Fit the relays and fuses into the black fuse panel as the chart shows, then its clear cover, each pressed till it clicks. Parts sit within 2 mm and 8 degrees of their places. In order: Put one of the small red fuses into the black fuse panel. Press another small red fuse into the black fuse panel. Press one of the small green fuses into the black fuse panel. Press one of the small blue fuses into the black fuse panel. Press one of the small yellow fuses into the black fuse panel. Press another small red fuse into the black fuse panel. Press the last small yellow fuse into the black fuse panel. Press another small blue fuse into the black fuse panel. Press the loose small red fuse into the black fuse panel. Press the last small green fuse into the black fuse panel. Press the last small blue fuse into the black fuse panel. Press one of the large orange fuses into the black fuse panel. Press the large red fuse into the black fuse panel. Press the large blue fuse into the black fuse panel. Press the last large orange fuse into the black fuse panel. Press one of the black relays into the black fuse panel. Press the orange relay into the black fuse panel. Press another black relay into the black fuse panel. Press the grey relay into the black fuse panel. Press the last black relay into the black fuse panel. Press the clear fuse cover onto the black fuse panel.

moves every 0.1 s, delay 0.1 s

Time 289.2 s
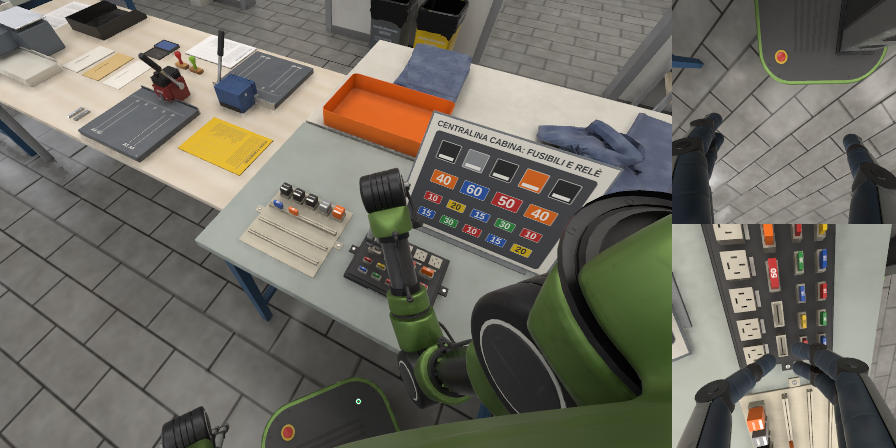C556 R525668352495599490450489414017t500483645i512517647m488516646e543657272 L431734233496600503523504403126t500575645i512426647m488426647e468643181 E479556

R437499535
R437499535501499501500
R437499534
R437499534
R437499534501500500500
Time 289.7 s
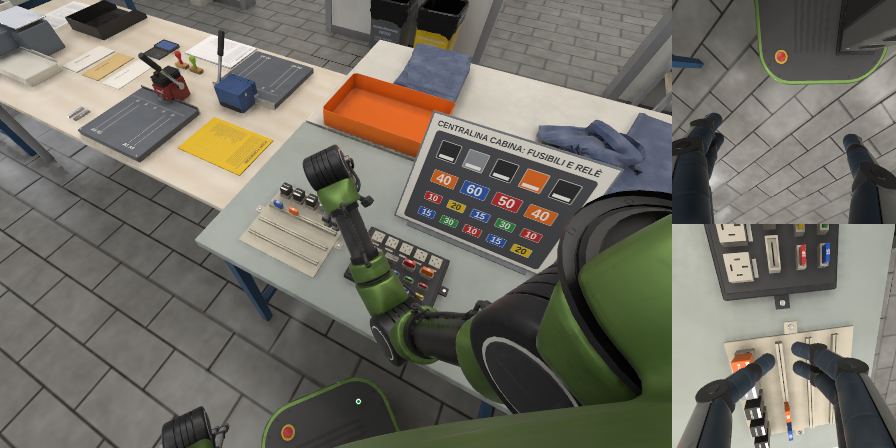C556 R499668367495599490451489414018t500482646i512517647m488516646e532652289 L431734233496600503523504403126t500575645i512426647m488426647e468643181 E479556

R437499535
R437499535
R437499535
R439500534502499501500
R443504532
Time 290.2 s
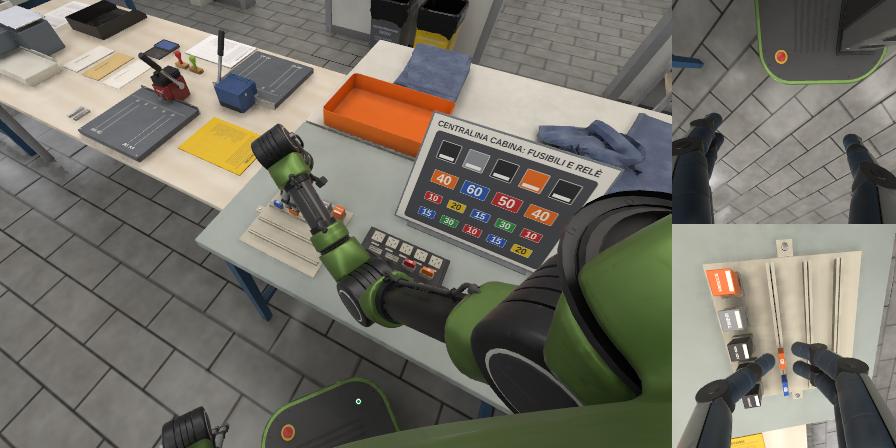C556 R476668380496599490451490414018t500482646i512517647m488516646e516641305 L431734233496600503523504403126t500575645i512426647m488426647e468643181 E479556

R455516524
R470527516
R485533508501500500500
R495530504
R500522501
